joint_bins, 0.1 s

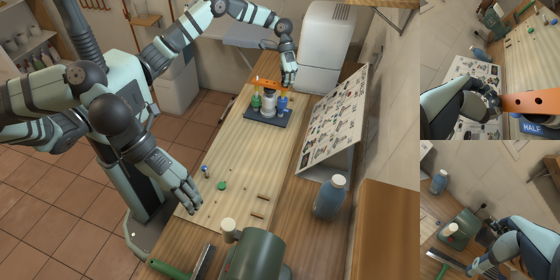R joints 153 28 54 89 67 -23 -32, 537 -187 418, 0 0 -100, 100 0 0, 81, tips 13 -10 103, 18 89 104, 3 90 105, -11 90 102. L joints 142 43 -36 68 -53 -47 -53, 476 506 211, 0 0 -100, -74 68 0, 21, tips 11 -22 104, 21 -56 105, 5 -56 105, -8 -36 47. Torso joints 827. Base. Camera 786 -354 883, -44 50 -75, 81 57 -9

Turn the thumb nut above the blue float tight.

128 128 128 129 128 128 128 255 128 128 128 128 128 128 128 128 128 128 128 128 111 141 166 105 134 90 111 18 128 128 128 128 128 128 128 128 128 128 128 128 129 128 128 128
